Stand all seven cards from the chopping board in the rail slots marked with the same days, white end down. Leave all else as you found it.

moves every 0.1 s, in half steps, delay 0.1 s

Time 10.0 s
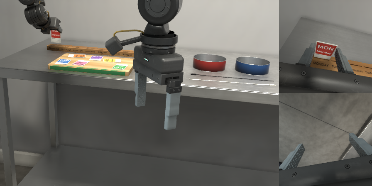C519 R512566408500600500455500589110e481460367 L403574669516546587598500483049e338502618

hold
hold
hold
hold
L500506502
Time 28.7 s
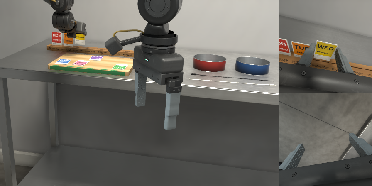C519 R512566408500600500455500589110e481460367 L433575665516540590598500482049e374504615

L500510498500500498500
L500510498
L500508500
L500506500
L500506500
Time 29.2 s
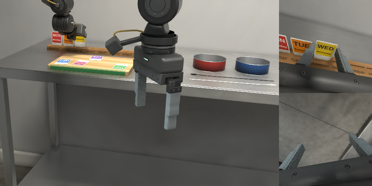C519 R512566408500600500455500589110e481460367 L433577664516540590598499483049e374505614

L500508500
L500508502498500500500
L500508502494500501500
L500508502494500501500
L500506500496500501500
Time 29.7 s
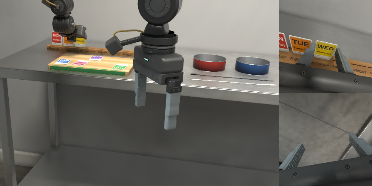C519 R512566408500600500455500589110e481460367 L433579665516542589598499483049e374506614

hold
L498500500
hold
hold
L500500500500500500510
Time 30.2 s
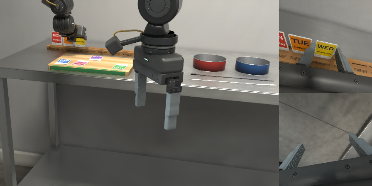C519 R512566408500600500455500589110e481460367 L433580665516543589598499483049e374506614

L500500500500500500504
hold
hold
L500500500
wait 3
L499496492499504508500
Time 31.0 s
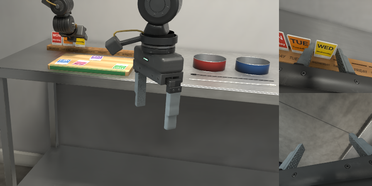C519 R512566408500600500455500589110e481460367 L433580665516543589598499483053e374506614

L499494482499510520500
L505492469498520537500
L510490454497528553508e531474493
L519490436497538567500e548466484
L531490422497546578500e562462473
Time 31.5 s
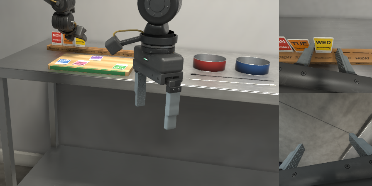C519 R511566408500600500455500589110e481460367 L434579659516549586592523469053e377502614

L542490414496552582500
L547492409496554580500
L551492408495556576500
L555494409495558574500
L558496411494560572500
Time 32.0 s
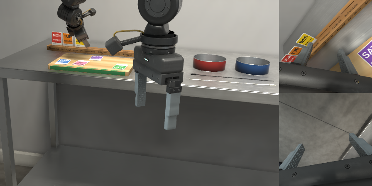C519 R512566408500600500455500589110e481460367 L445576636515563576533569436061e394493605

L560498411494564570500
L564500410493568566500
L564502412493570564500
L564506412492570562500e558482439
L566508411492574560500
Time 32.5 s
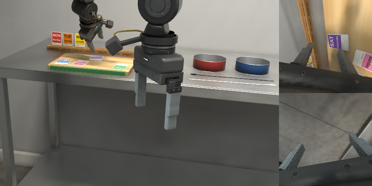C519 R512566408500600500455500589110e481460367 L461576613513576564450561438061e410488593

L568510413492578558500
L565512418491578554500
L558518425492574548500
L550520439493568540500
L539522453493554530500
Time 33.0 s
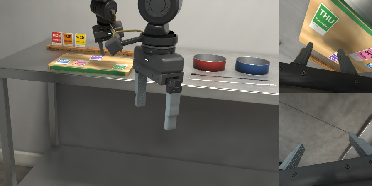C519 R512566408500600500455500589110e481460367 L478579591510586550402517490061e425486575

L528522463494540521500
L515522479496522513500
L507516491499508504500
L502508498500502500500
hold
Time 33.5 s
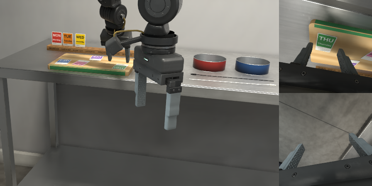C519 R512566408500600500455500589110e481460367 L485585582509590543402500520061e430490568

hold
L500512500
L500524502
L500526502
L500518500
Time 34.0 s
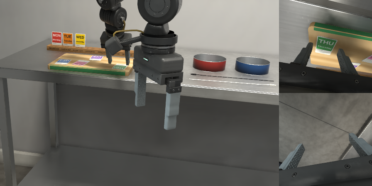C519 R512566408500600500455500589110e481460367 L485588582509590543402500521061e430492567

L500514500
L500512500
hold
hold
L498502500500500500476
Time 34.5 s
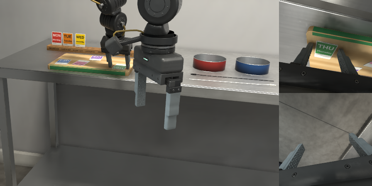C519 R511566408500600500455500589110e481460367 L485591582509590543402500521061e431495567

hold
hold
hold
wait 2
L500496502
L498490502
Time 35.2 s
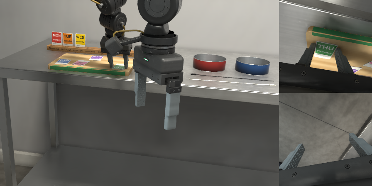C519 R512566408500600500455500589110e481460367 L485591582509590543402500521049e431494567

L495478509500496498500
L490470514501490494500
L482462527502476487500
L477460541504460479500
L467462556505444469500
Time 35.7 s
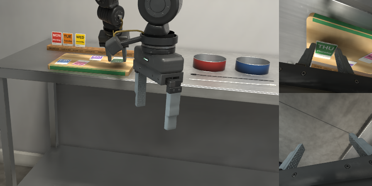C519 R512566408500600500455500589110e481460367 L482584587510589545401507508049e428490571

L459466566507434460500
L456468573508428452500
L454474573508426450500
L454478573507428448500
L456482575507430446500
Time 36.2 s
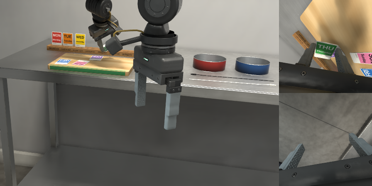C519 R511566408500600500455500589110e481460367 L471576604512581557424545453049e418487584

L456486577506430442500e462504541
L456490577506432440500
L460492574506436438500
L462494574505438436500
L463496578505438434500
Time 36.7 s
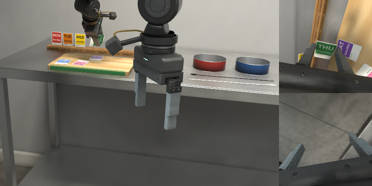C519 R512566408500600500455500589110e481460367 L460572624514570570496571429049e407489595

L465496577505440432500
L467498579504444430500
L469500578504446430500
L474502575506448428500
L479504569505452426500
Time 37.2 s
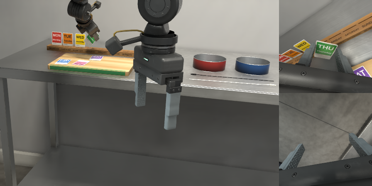C519 R512566408500600500455500589110e481460367 L451572645514558580571550451049e395495605

L484506560505458432500
L489506553504466440500
L493506542502476455500e479518510
L496506533500484467500e485508507
L501504520501492482500
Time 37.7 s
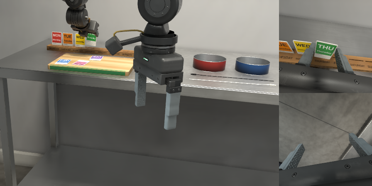C519 R512566408500600500455500589110e481460367 L448574659516547587598505480049e387503609

L502504512501496494500
hold
hold
hold
L498500500
hold
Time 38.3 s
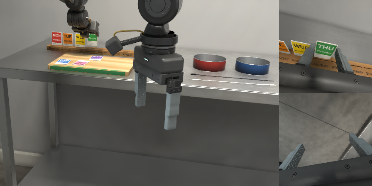C519 R512566408500600500455500589110e481460367 L448574662515546587598500483049e387504610

L500504500
L500508500
L500510498
L500510498498502500500
L500508500
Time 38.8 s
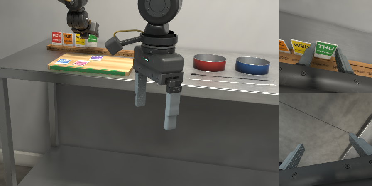C519 R512566408500600500455500589110e481460367 L448576662515546587598500483049e387504609

L498506500
L498506500
L500508500
L500508500498500498500
L500508500496500501500
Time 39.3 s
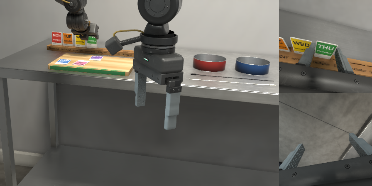C519 R512566408500600500455500589110e481460367 L448578662516547587598500482049e387505610

L500508502496500501500
L500508502496500501500
hold
hold
hold
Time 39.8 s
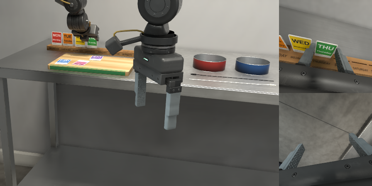C519 R512566408500600500455500589110e481460367 L448580662516550585598500482049e386506610

L500500500500500500510
L500500500500500500504
hold
hold
hold
hold
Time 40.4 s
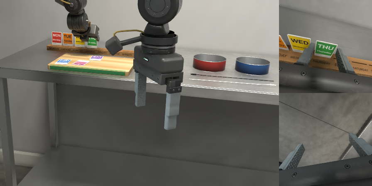C519 R512566408500600500455500589110e481460367 L448580662516550585598500482053e386506610

hold
hold
L498496488490500502500
L494492475480498501500
L486486452466498504500
L478486431454498506508
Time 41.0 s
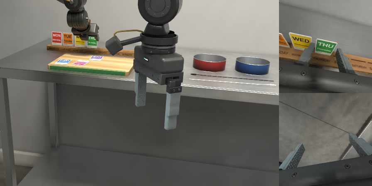C519 R512566408500600500455500589110e481460367 L448579659515556582598499482053e385504610

L472488409446498507500e473462509
L466490398442498506500e475446508
L463494393441496508500e481446505
L461498393441496510500e478452504
L462504395441496510500e478466504
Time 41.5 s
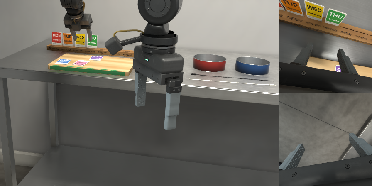C519 R512566408500600500455500589110e481460367 L440577636511587548599496485061e378493613

L460510397441496510500e475488506
L462512399441496510500e475504508
L463520403441496510500e481518507
L470526420447498509500
L479530439455498508500
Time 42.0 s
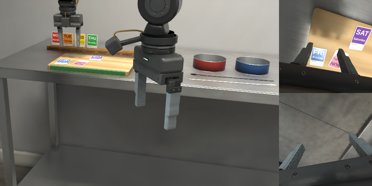C519 R511566408500600500455500589110e481460367 L430579610502600499599498490061e372491615

L486530464470498505500
L493524483484498503500
hold
L500504498
hold
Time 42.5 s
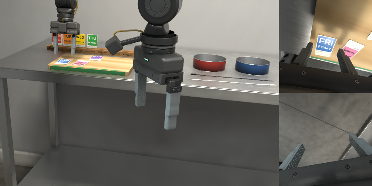C519 R512566408500600500455500589110e481460367 L427586601498597476600500491061e371496615

hold
L500512500
L500524500
L498526500
L498522500
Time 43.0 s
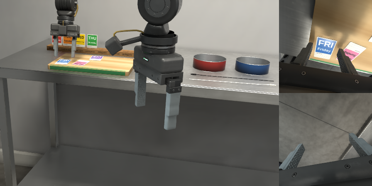C519 R512566408500600500455500589110e481460367 L427589601498597476600500491061e372497615

L500514500500500500500
L500510500
L500506500
hold
hold
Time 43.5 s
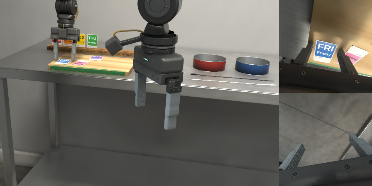C519 R511566408500600500455500589110e481460367 L427591601498597476600500491061e372499615

L500504500500500500476
hold
hold
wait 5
L498496502
L501486504
